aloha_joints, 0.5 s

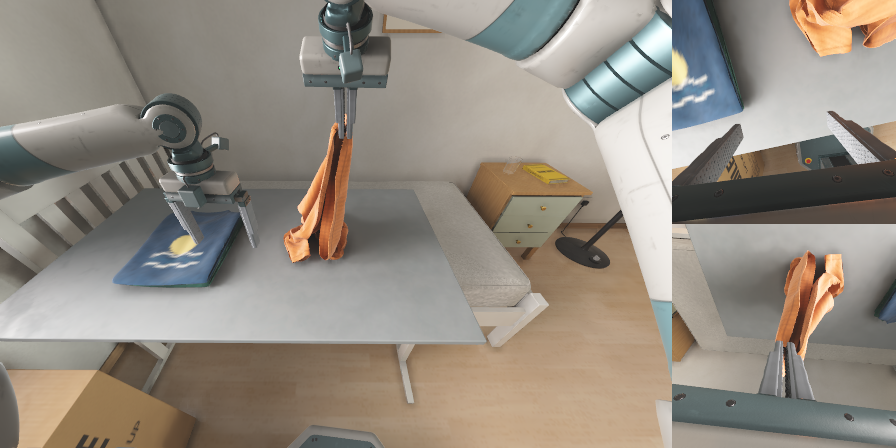R joints 116 11 -79 93 86 -101 81, 628 35 414, 50 0 -87, 0 100 0, 5. L joints 104 58 -89 122 104 -97 65, 489 300 205, 0 0 -100, 0 -100 0, 128. Torso joints 577. Base. Camera 140 10 571, 76 7 -65, 9 -100 0
[1.823, 1.018, -1.550, 2.134, 1.809, -1.696, 1.133, 1.00, 2.025, 0.191, -1.372, 1.617, 1.505, -1.755, 1.412, 0.04, 0.577, 0.000, 0.000, 0.000]

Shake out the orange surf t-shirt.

[1.822, 1.018, -1.551, 2.134, 1.808, -1.696, 1.132, 1.00, 2.061, 0.224, -1.371, 1.655, 1.461, -1.750, 1.404, 0.02, 0.577, 0.000, 0.000, 0.000]
